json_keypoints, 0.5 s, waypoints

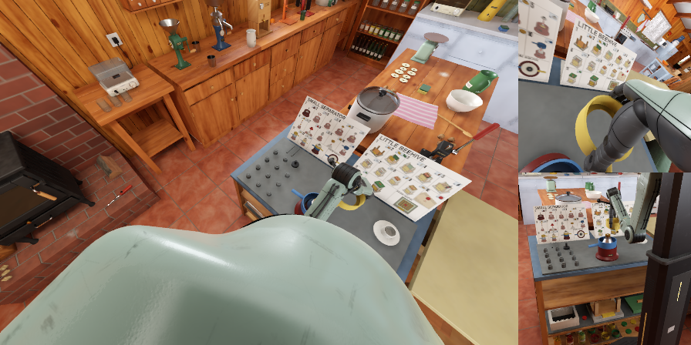R 577 -151 221, 0 0 -100, 64 -77 0, 115, tips 19 -13 146, 28 129 146, 5 127 149, -16 123 146. Base. Camera 89 34 941, 45 26 -85, 50 -87 0
{"arm": {"points": [576.6, -150.5, 340.8, 533.3, -99.0, 220.6, 620.2, -202.6, 221.0], "thumb": [18.7, -13.0, 145.8], "index": [27.5, 128.8, 146.2], "middle": [5.3, 127.2, 149.0], "ring": [-15.9, 123.0, 145.6]}, "base": [0.0, 0.0, 0.000]}

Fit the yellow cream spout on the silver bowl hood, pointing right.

{"arm": {"points": [546.6, -115.4, 342.3, 485.3, -98.1, 222.5, 607.7, -131.8, 222.2], "thumb": [16.3, -2.5, 147.9], "index": [26.7, 119.8, 148.8], "middle": [5.9, 117.5, 150.0], "ring": [-15.8, 121.0, 146.2]}}
